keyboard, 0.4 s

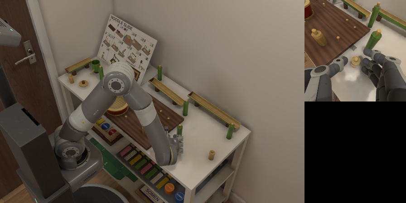R 79 1318 1004, 9 67 74, 100 -6 -7, 43, tips 0 -34 176, 30 32 178, 0 32 178, -30 32 178. Base. Camera 1371, 0 71 70, 100 0 0

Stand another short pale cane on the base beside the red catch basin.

> x14 thumb 0 6 0 index 0 -6 0 middle 0 -7 0 ring 0 -6 0
